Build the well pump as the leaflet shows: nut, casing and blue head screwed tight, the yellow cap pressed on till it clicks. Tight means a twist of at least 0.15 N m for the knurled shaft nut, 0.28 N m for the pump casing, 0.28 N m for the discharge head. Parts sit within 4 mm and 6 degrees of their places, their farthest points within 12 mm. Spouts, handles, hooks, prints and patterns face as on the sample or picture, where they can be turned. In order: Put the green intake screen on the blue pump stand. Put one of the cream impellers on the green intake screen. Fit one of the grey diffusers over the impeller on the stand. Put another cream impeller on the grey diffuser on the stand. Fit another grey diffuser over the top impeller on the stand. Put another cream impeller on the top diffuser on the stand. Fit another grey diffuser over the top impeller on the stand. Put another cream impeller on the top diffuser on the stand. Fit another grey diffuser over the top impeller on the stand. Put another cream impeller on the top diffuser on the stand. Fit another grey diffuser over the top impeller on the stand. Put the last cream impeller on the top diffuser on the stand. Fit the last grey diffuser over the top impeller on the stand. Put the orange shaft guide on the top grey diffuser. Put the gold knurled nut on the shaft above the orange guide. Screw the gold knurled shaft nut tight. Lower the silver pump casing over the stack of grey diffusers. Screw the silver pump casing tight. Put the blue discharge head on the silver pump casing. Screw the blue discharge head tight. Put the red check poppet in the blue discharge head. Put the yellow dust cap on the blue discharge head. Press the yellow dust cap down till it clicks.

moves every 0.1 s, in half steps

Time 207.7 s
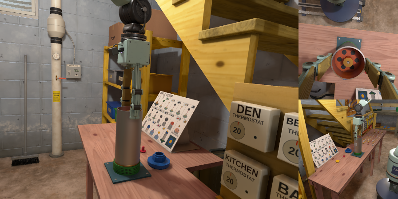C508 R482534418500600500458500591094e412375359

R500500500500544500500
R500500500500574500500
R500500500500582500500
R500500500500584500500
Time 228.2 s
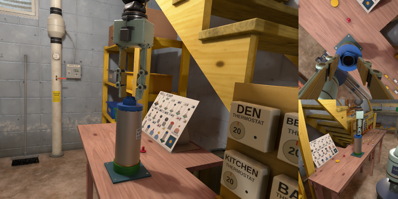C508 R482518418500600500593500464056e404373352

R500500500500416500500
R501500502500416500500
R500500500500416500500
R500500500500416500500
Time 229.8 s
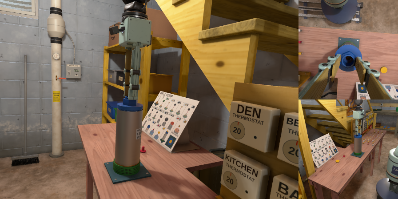C508 R482517418500600500459500591041e405373353

R500500500500546500500
R500500500500576500500
R500502500500584500500
R500502500500586500500
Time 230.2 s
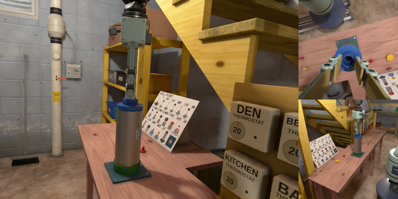C508 R482517418500600500503500600039e404373353

R500502500499584498500
R500502500499584498500
R500502500500584500500
R502502499500584500500
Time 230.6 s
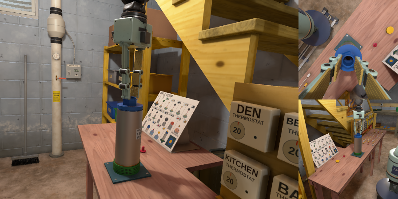C508 R482518419500600500560500580039e404373353

R501500497500584500500
R499500498500584500500
R499500498500584500500
R499500498500584500500
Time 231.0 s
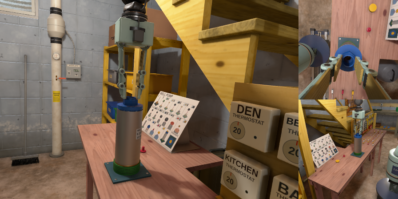C508 R482518419500600500593500537039e404373353

R499500498500584500500
R499500498500584500500
R499502498500584500500
R499502498500584500500
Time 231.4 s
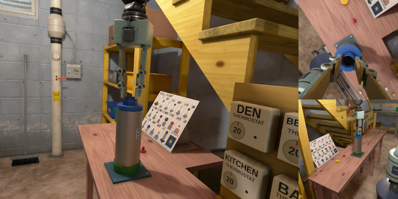C508 R482518419500600500595500469039e404373353

R499502498500584500500
R499502498500584500500
R499500498500582500500
R499500498500584500500
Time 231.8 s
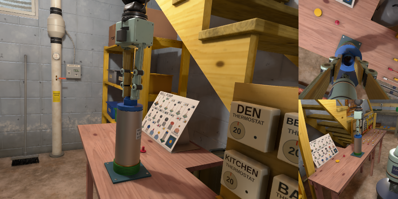C508 R482518419500600500560500420039e404373353

R499500498500584500500
R499500498500584500500
R499500498500584500500
R499500498500584500500
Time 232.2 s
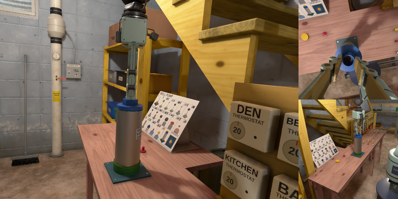C508 R482518418500600500503500400039e404373353

R499500498500584500500
R499502498500584500500
R499502498500584500500
R500502500500584500500
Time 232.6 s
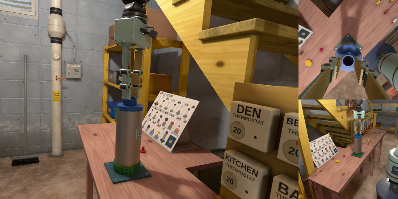C508 R482518418500600500445500417039e404373353

R500500500500584500500
R500500500500584500500
R500500500500584500500
R500500500500584500500
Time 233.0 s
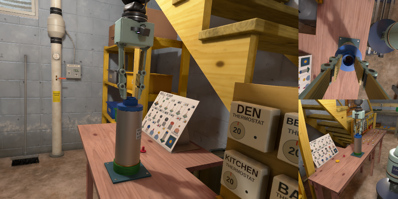C508 R482518418500600500407500464039e404373353

R500502500500584500500
R500502500500584500500
R500502500500584500500
R500502500500584500500
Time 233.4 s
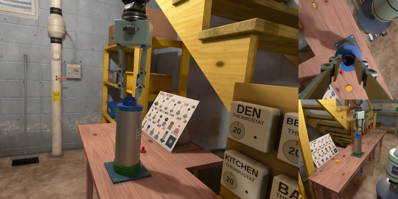C508 R482518418500600500403500525039e404373353

R500502500500582500500
R500500500500556500500
R500500500500524500500
hold
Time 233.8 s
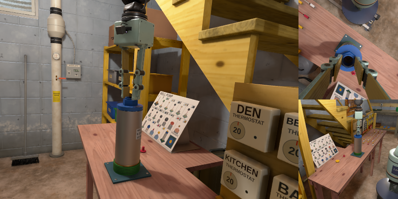C508 R482518418500600500421500561039e404373353

hold
R500500500500488500517
R500500500500472500500
R500500500500448500500
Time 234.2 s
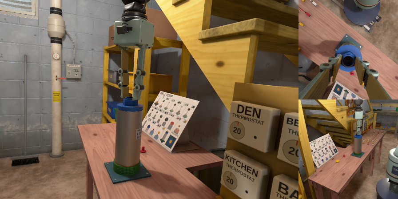C508 R482518418500600500416500554050e404373353

R500500500500428500500
R500500500500418500500
R500500500500416500500
R500500500500416500500
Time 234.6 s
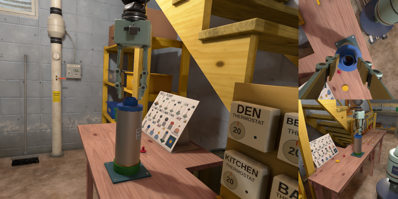C508 R482518418500600500400500501056e404373353

R500500500500416500500
R500500500500416500500
R500500500500416500500
R500500500500416500500
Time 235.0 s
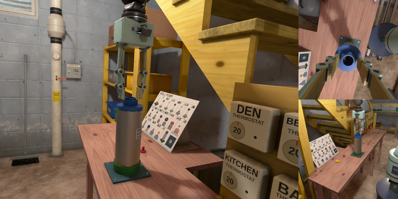C508 R482518418500600500414500449056e404373353

R500500500500416500500
R500500500500416500500
R500500500500416500500
R500500500500416500500
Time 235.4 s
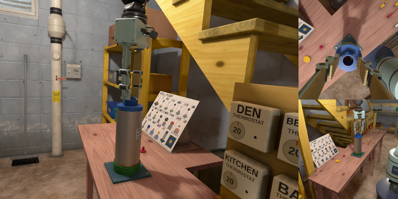C508 R482518418500600500460500408056e404373353

R500500500500416500500
R500500500500416500500
R500500500500416500500
R500500500500416500500
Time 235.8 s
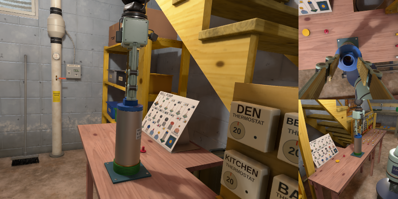C508 R482518418500600500528500404056e404373353

R500500500500418500500
R500500500500416500500
R500500500499416498500
R500500500499416498500
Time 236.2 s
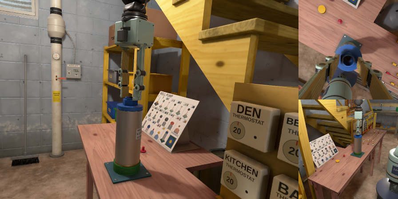C508 R482518418500600500578500438056e404373353

R500500500500416500500
R500500500500416500500
R500500500500416500500
R500500500500416500500
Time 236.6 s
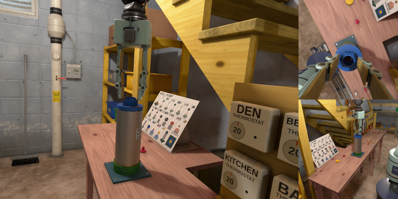C508 R482518418500600500600500495056e404373353

R502502499500416500500
R500500500500418500500
R500500500500416500500
R500500500500416500500
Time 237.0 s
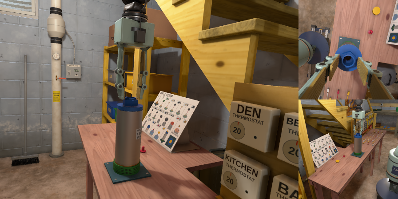C508 R482518418500600500585500553056e405373353

R500500500500416500500
R500500500500416500500
R500500500500416500500
R500500500500418500500
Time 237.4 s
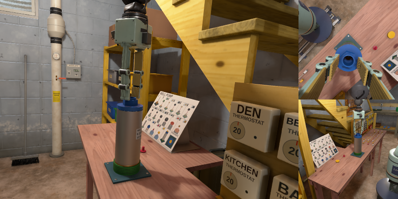C508 R482518418500600500538500592056e405373353

R500500500500416500500
R500500500500416500500
R500500500500416500472
R500500500500430500500
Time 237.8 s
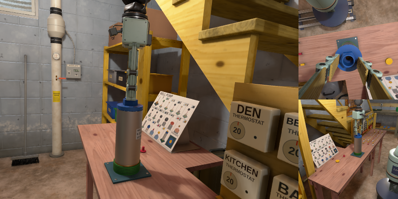C508 R482518418500600500478500597055e405373353

R500500500500452500500
R500500500500496500500
R499500498500546500500
R499500498500576500500
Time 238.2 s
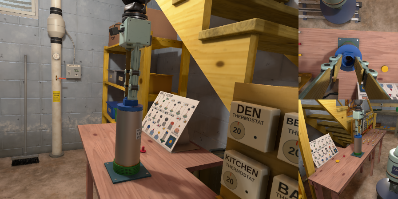C508 R482518418500600500472500596039e405373353

R499500498500586500500
R499500498500586500500
R499500498500586500500
R500500500500584500500
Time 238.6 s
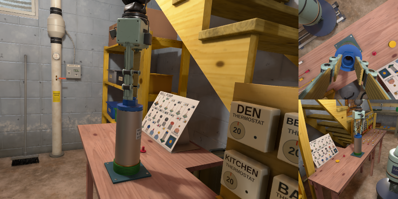C508 R482518418500600500533500595039e405373353

R500500500500584500500
R500500500500586500500
R499500498500584500500
R500500500500584500500
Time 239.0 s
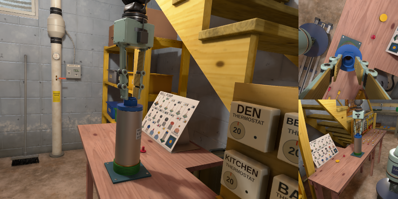C508 R482518418500600500582500558039e405373353

R500500500500584500500
R500500500500584500500
R500500500500584500500
R500500500500584500500
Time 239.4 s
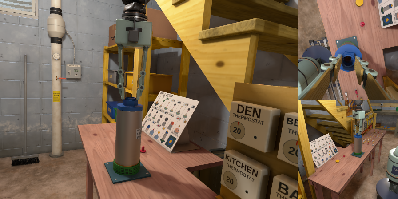C508 R482518418500600500600500500039e405373353

R500500500500584500500
R500500500500584500500
R500500500500584500500
R500500500500584500500
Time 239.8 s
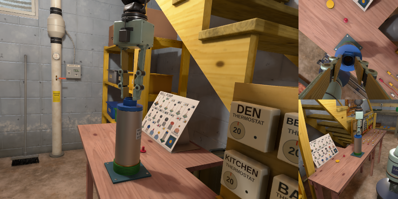C508 R482518418500600500582500442039e404373353

R500500500500584500500
R500500500500584500500
R500500500500584500500
R500500500500584500500
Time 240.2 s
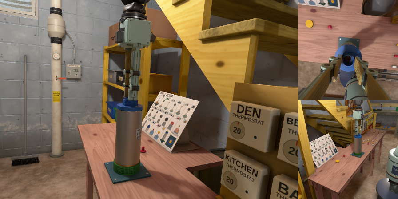C508 R482518418500600500533500406039e404373353

R500500500500584500500
R500500500500584500500
R500500500500584500500
R500500500500584500500
